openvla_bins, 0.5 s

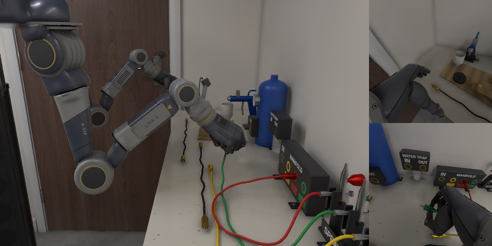R 130 78 848, 11 72 69, 94 16 -31, 2, tips 18 34 106, 19 58 108, 6 45 61, -10 44 55, -22 42 50. L -33 -112 1261, 37 93 -2, -62 23 -75, 96, tips 15 12 123, 21 -106 124, 4 -106 125, -13 -107 122, -28 -104 102. Base. Camera 1179, 0 -96 -29

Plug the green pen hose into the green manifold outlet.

139 134 69 137 190 161 0 128 128 128 128 128 128 128 128 128 128 128 128 128 128 128 128 128 128 128 128 128 255 128 128 128 128 128 128 128 128 128 128 128 128 128 128 128 128 128 128
